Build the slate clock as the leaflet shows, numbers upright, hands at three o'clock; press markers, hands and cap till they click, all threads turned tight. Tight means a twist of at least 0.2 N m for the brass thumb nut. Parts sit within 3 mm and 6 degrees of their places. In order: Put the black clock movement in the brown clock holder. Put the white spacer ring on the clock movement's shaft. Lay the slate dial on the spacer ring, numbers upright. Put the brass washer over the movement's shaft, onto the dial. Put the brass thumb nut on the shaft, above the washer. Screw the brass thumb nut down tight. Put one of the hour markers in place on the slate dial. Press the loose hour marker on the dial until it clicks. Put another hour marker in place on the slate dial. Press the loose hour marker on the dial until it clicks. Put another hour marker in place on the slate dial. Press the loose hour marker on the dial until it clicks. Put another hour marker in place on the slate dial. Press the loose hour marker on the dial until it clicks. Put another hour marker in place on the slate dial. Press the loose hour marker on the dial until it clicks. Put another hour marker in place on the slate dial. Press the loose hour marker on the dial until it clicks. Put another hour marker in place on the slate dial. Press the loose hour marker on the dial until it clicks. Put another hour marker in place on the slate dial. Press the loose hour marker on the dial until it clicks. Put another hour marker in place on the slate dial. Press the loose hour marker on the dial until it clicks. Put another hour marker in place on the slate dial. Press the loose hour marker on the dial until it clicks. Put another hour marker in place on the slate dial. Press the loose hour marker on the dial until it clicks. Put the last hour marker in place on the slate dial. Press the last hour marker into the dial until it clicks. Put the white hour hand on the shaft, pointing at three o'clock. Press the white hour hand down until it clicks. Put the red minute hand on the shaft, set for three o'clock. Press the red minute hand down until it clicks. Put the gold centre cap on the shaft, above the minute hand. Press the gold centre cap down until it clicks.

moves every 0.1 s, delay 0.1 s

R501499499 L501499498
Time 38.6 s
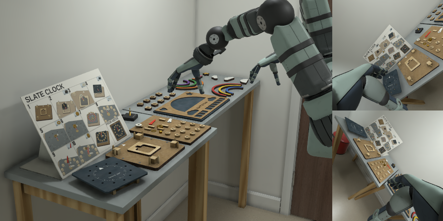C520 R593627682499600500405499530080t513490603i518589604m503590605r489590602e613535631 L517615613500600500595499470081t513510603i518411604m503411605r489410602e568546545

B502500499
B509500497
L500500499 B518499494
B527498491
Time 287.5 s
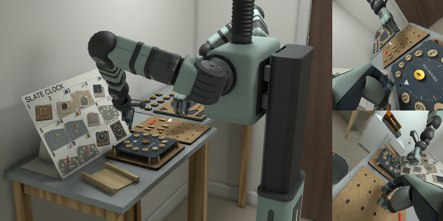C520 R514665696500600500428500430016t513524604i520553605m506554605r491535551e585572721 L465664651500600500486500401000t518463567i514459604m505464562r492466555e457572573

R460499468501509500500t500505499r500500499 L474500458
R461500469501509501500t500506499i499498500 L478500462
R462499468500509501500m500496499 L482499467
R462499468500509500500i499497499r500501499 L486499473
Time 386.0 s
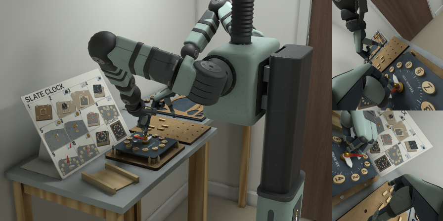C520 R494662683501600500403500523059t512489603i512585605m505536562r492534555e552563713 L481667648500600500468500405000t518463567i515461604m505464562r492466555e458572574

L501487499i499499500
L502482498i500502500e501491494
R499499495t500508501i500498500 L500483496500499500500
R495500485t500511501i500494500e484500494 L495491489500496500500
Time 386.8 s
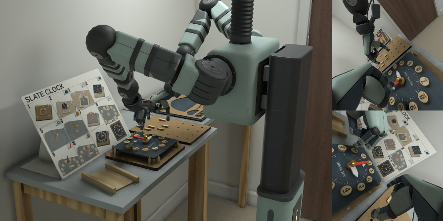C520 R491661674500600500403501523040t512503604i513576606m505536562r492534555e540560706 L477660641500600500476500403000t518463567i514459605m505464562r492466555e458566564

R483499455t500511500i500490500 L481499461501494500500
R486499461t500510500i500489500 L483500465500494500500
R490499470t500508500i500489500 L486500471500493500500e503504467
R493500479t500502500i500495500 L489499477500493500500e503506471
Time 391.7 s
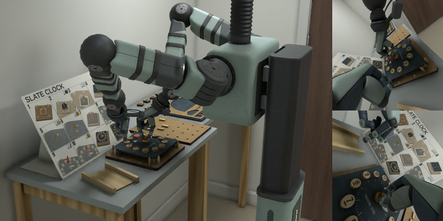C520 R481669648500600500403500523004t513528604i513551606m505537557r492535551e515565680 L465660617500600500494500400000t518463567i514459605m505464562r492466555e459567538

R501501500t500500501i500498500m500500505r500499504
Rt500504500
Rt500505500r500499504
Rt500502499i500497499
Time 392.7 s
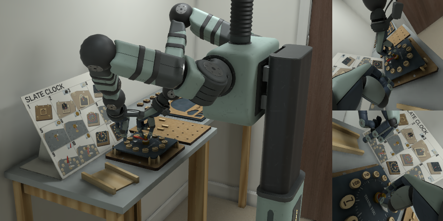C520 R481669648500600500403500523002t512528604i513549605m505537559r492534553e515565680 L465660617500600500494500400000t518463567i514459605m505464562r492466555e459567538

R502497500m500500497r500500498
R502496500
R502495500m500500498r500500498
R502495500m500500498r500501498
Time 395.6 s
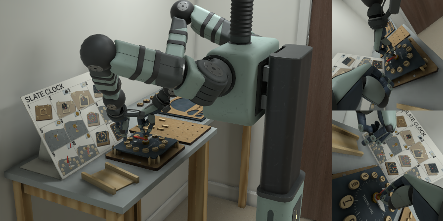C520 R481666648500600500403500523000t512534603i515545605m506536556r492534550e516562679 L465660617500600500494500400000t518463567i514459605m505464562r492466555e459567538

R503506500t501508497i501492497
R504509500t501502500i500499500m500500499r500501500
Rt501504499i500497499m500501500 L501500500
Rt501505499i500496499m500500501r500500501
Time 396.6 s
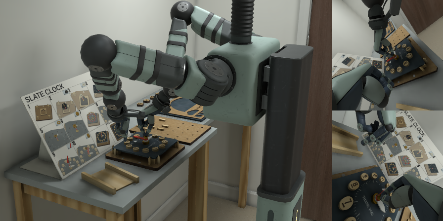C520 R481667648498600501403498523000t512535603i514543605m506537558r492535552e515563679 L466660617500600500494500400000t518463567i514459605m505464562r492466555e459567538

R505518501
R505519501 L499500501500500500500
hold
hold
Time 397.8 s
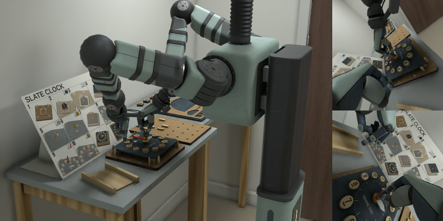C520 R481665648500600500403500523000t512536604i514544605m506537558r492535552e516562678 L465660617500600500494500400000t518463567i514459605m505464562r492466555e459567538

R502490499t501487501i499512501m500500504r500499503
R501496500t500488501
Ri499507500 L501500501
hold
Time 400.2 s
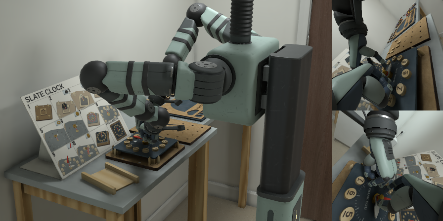C520 R481666648500600500415500448012t512522604i513557605m506537563r492534555e531568703 L486674637493598520533521408000t518463567i514459605m505464562r492466555e453590564

hold
hold
R501500499
R501500499
R501500499
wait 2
R500502500 L501503499
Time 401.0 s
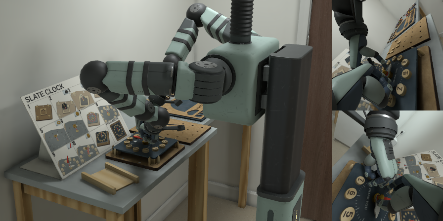C520 R481666648500600500415500448012t512522604i513557605m506537563r492534555e531568703 L486674637493598520533521408000t518463567i514459605m505464562r492466555e453590564

R500504501 L500507499500501500500
R500505501 L500507499e500508497
R500505500 L501506499e500508498
R501504500 L501507498e500507499
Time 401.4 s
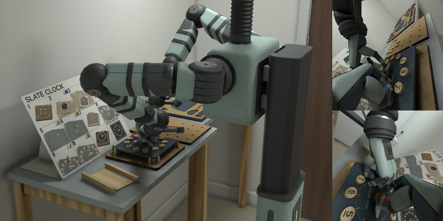C520 R481668648500600500415500448012t512522604i513557605m506537563r492534555e531569703 L486675637493598520532521408000t518463567i514460605m505464562r492466555e453592564

L501508498e500506501
L501509498e500506502
Rt500502500 Le501504502
Rt500506500i500496500
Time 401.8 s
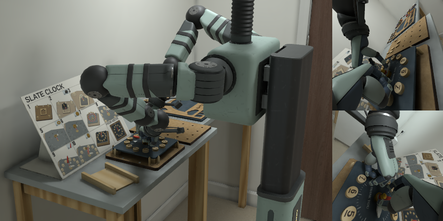C520 R481669648500600500415500448012t512522604i513557605m506537563r492534555e530570703 L486675637493597521533522408000t518463567i514460604m505464562r492466555e453593563

hold
Rt500505500
R500500500t500505500i500496500 L501509498498500500500
Rt500505500i500496500
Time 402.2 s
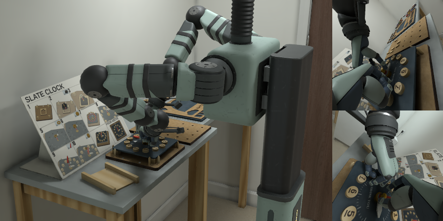C520 R481669648500600500415500448005t512528605i513553605m506537563r492534555e530570703 L486675637493597521533523408000t518463567i514460604m505464562r492466555e453593563

Rt500499500
Rt500504498
Rt501511496i501492497m500500498r500501499 Li500499500
Rt502518493i503486494m500500497r500500497 Li500499500
Rt502518493i503485494
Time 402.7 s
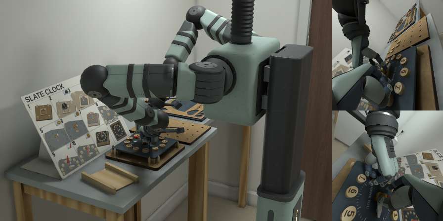C520 R481669648500600500415500448001t513529604i513550605m506537562r492534555e530570703 L486675637493597521533522408000t518463567i515460604m505464562r492466555e453593563

Rm500500497r500500498 L502509498i500497501
Rt502517494m500500497r500500498
R500497499r500500498 Li500501500
R500496500m500500497r500500498 Li499497501
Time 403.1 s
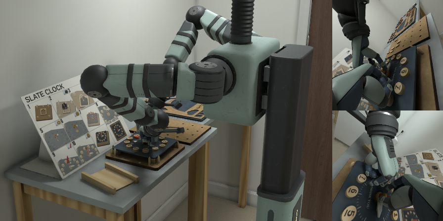C520 R481669648500600500415500448001t513530604i514550605m506537558r492534552e530571703 L486675637493597521533522408000t518463567i515460604m505464562r492466555e453593563

R500495500 Li500498500
R500494499m500500498r500500498 Li500500499
Rm500500498 Li500498500
Li501504499
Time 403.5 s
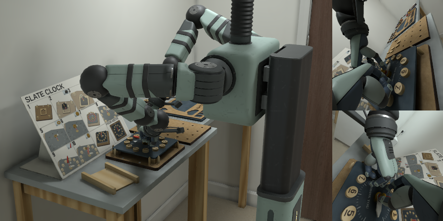C520 R481668648500600500415500448001t513530604i514550605m506537555r492534549e530570703 L486676637493597521533522408000t518463567i515460603m505464562r492466555e453593563

Rm500500498r500501499 Li501505499
Li500502500
Rt503520492i502482492m500501499r500501499 Li501507498
Rt503526488i503477488r500501499 Li501508497
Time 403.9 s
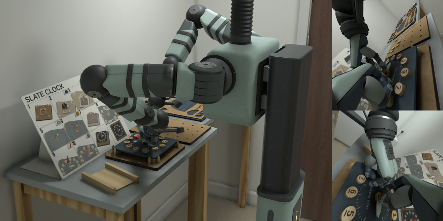C520 R481668648500600500415500448001t513530604i514550605m506537553r492535548e530569703 L486675637493597521533522408000t518463567i515461604m505464562r492466555e453593563

Rt504527487i504476488 Li502509496
R500496500i505475488r500501499 Li501506497
R500495499
R499495499 Li501505497
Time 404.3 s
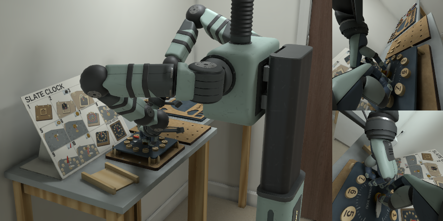C520 R481667648500600499415499448000t515533604i514546604m506538553r492536547e531569703 L486675638493597521533522408000t518463567i515463604m505464562r492466555e453593564

R499499501t501523488i504480489
hold
R500498502 Li501505498
R501498502e503502503
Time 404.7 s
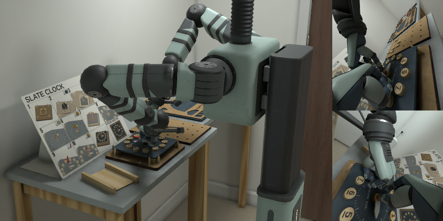C520 R481667648500600500415500448000t515534603i514545604m506538553r492536547e531568702 L486675638493597521533523408000t518463567i515462603m505464562r492466555e453593564

R501498501 Li501506498
Li501507497
Li502509496
Li502509495
hold
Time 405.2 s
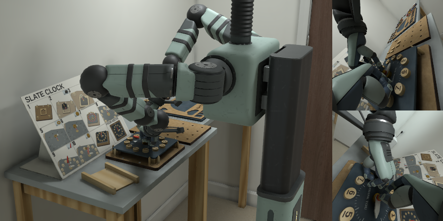C520 R481667648500600499415500448000t515534603i514546604m506538553r492536547e531569703 L486675638493597521533523408000t518463567i515462604m505464562r492466555e453593564

hold
hold
L503508496i502508496
Rt500516493i502486493m500500502r500499502 L503507496
Rt498500499i500500499m500499503r500499504
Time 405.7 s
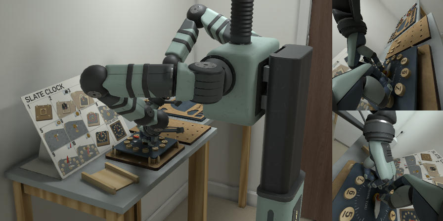C520 R481667648500600499415500448000t515534603i514546604m506538553r492536547e531569703 L486675638493597521533522408000t518463567i515462603m505464562r492466555e453593564

Rt498489501i499509501m499499508r500498508 Li502509496
R501499500t497487502i498512502m500499504
Rt499489502m500500502
Rm500500502r500500502 Li502510495
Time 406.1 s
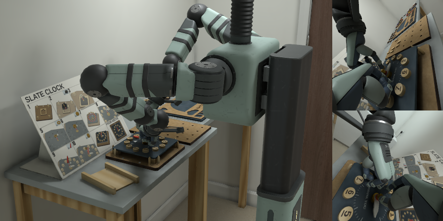C520 R481666648500600500415500448004t513527604i513552605m505537559r492534554e532569703 L486675638493597521533522408000t518463567i515463603m505464562r492466555e453593564

Rt500498500
R502503499
R501506499m500500502
R501507499
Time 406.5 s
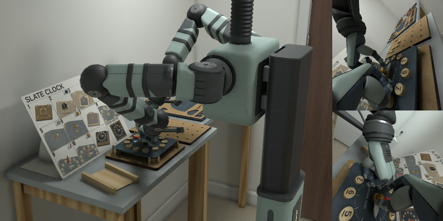C520 R481667648500600500415500448011t513523605i512556605m505537561r492534556e531569703 L486675638493597521533522408000t518463567i515464603m505464562r492466555e453593564

R501506499
hold
hold
hold
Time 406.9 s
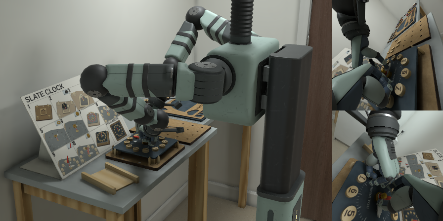C520 R481669648500600500415500448011t513522605i512556605m505537562r492534556e530571703 L486676638493598521533522408000t518463567i515464603m505464562r492466555e453593564

Rt500504500i500496500
Rt500506500i501495500
Ri501494500
Rt500505500i501494500
Rt500505500i500494500 Li502508496
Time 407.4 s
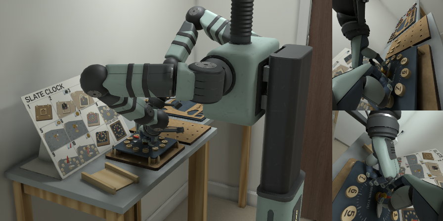C520 R481669648500600500415500448004t513528605i513552606m505537562r492534556e530571703 L486676638493598521533522408000t518463567i515464603m505464562r492466555e453593564

Rt500502499i500498499
Rt501506498i501494498m500500499r500500499
Rt501510496i502490496m500500497r500500497
Rt501512496i502488496
Rt501511496m500500497
Ri502488496m500500497r500500498
Rr500500498
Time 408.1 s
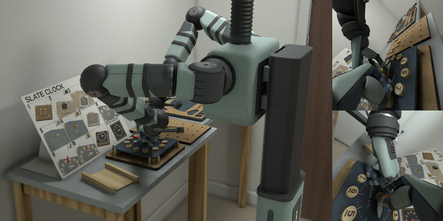C520 R481669648500600500415500448001t513530604i514550606m505537559r492534553e530571703 L486675638493598521533522408000t518463567i515464603m505464562r492466555e453593564

R500499500500503500500m500500497r500500498
R500498500500509500500 Li501507496
R500497499501513500500m500500498r500500498
R500497499501514500500m500500498
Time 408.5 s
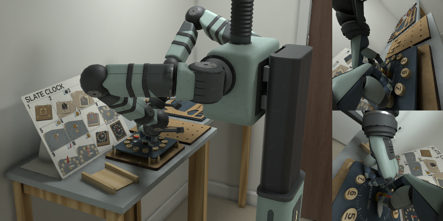C520 R481669648500600500410500456001t514530604i514550606m506537556r492534551e530571703 L485676638493598521533522408000t518463567i516465603m505464562r492466555e453593564

R500496500500513501500 Li500507496
R500496500500512501500m500501498r500501498 L503506496
R500496500500509500500 Li500506497
Li501507497
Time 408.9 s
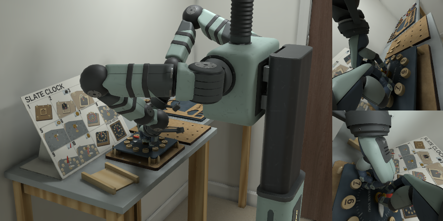C520 R481669648500600500404500473001t513529604i514550606m506538553r492534548e527569699 L486676638493598521533522408000t518463567i516467601m505464562r492466555e453593564

Li501505498
Rr500501499 Li501505497
hold
Rt500506498i500494498
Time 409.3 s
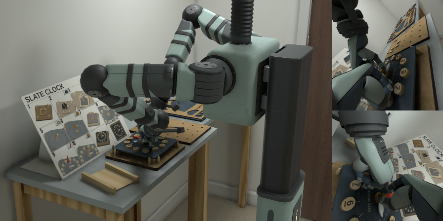C520 R481668648500600500403500475002t513529604i514549606m506538553r492535547e527569699 L486676637493598521533522408000t518463568i516467602m505464562r492466555e453593564

R501499500t499500500i500501500r500499501 Li500502498
Rt500499500 L502504496i500501499
Ri500501500 L502500495i500500499
Rt500499500 L502494494i500501499
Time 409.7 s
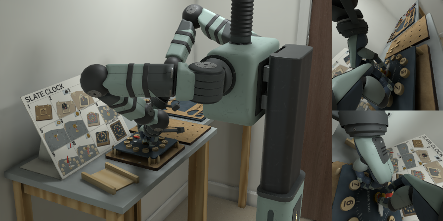C520 R481668648500600500403500475004t513528604i514551606m506538553r492535548e527569699 L486676637493598520533521408000t518463567i516467601m505464562r492466555e453593564

R501500499i500501500 L503487494i500501500
Rt500495500i500505500 L504483492499503500500e500481493
Rt500493500i499507500m500499504r500499503 L504483490496507500500i499496503e501476491
Rt500494500i499505500m500498506r500499505 L499483487495510499500i499493503e503471486
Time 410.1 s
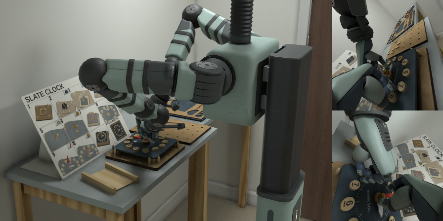C520 R481668648500600500403500475008t513525605i514554606m506538553r492535548e527569699 L487670634494598519530520407000t518463567i516467601m505464562r492466555e453588562

Rt500498500m500499506 L492482483494510499500i499494503e504467476
R501497500m500500505r500500504 L483484480494510499500e506471468
R501492500m500500504r500500503 L472488480494510499500e508478463
R502488502t500498500i500502500m500500502 L467490481494511499500
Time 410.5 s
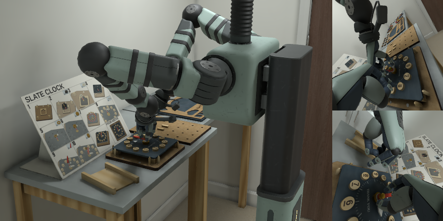C520 R481667648500600500403500475013t513521605i513558606m506536560r492534554e527568699 L482663626498599511515511402000t518463567i515461604m505464562r492466555e455575552

R504485506t500494500i500506500m500500501 L469492484494511499500
R508486517t500491500i500509499 L475494488495510500500
R513492531t500489500i499510499e531499525 L481496491495510500500
R518497540t500489500i500511500 L488496494495508499500
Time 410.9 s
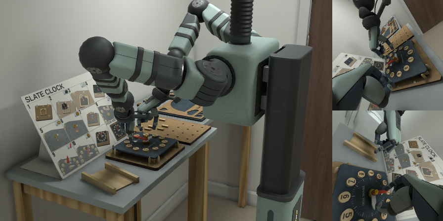C520 R483662653500600500403500475023t513515605i513564605m506536562r492534555e532564701 L469661619500600503499503400000t518463567i515460604m505464562r492466555e458569540

R520499544t500488500i500511500 L495498498
R519499543t500488500i500511500 L500499500499501500500
R517499539t500488500i500511500
R514500534t500489499i500511499
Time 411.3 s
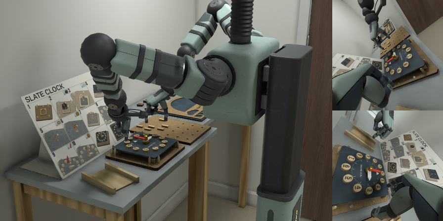C520 R490661673500600500403500475044t513500605i513579605m506536562r492534555e551565714 L466660618501600500494500400000t518463567i515460604m505464562r492466555e459567539

R512500528t500491498i500508498
R508500518
R504500508t500497499
hold
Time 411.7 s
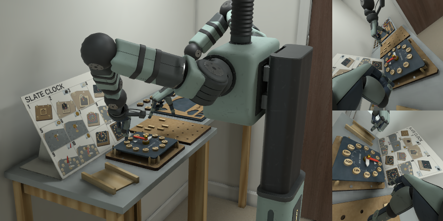C520 R495661683500600500403500475058t513490603i513586605m506536562r492534555e564567718 L466660618500600500494500400000t518463567i515460604m505464562r492466555e459567539

hold
hold
hold
hold
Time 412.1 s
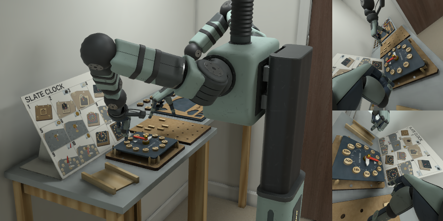C520 R495661683500600500403500475059t513489603i513585605m506536562r492534555e565567719 L466660618501600500494500400000t518463567i515460604m505464562r492466555e459567539

hold
hold
hold
hold
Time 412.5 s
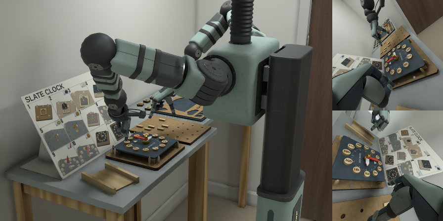C520 R495661683500600500403500475059t513489603i513585605m506536562r492534555e564567718 L466660618500600500494500400000t518463567i515460604m505464562r492466555e459567539

hold
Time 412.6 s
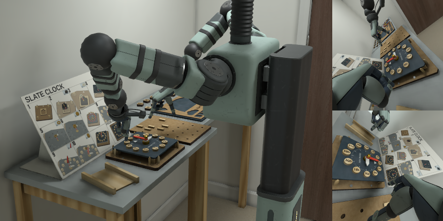C520 R495661683500600500403500475059t513489603i513585605m506536562r492534555e564567718 L466660618500600500494500400000t518463567i515460604m505464562r492466555e459567539

hold
hold
hold
hold
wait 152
done
